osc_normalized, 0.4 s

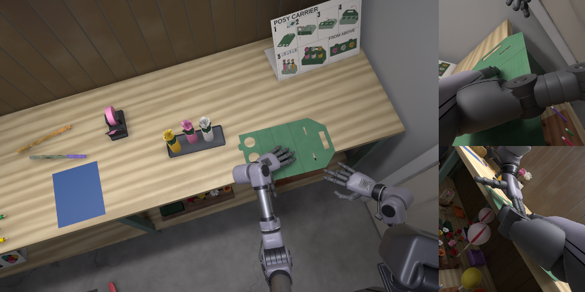R 454 -167 798, 32 21 -92, 60 71 37, 44, tips 64 89 68, 30 143 97, 5 153 102, -16 106 121, -45 124 83. L 596 82 769, 12 -12 -98, -27 95 -15, 96, tips 118 1 52, 31 -146 94, 5 -157 97, -20 -145 97, -45 -123 84. Base. Camera 244 283 2144, 35 -1 -94, -22 -97 -8

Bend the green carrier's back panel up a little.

[0.000, -0.020, -0.144, -0.001, -0.027, -0.019, 0.08, 0.000, 0.000, 0.000, 0.000, 0.000, 0.000, 0.000, 0.000, 0.000, 0.000, 0.000, 0.000, 0.000, 0.000, 0.000, 0.000, 0.000, 0.000, 0.000, 0.000, 0.000, -1.00, 0.000, 0.000, 0.000, -0.006, 0.000, 0.004, 0.006, -0.006, -0.005, 0.000, 0.000, 0.000, 0.000, 0.000, 0.000, 0.000, 0.000, 0.000]
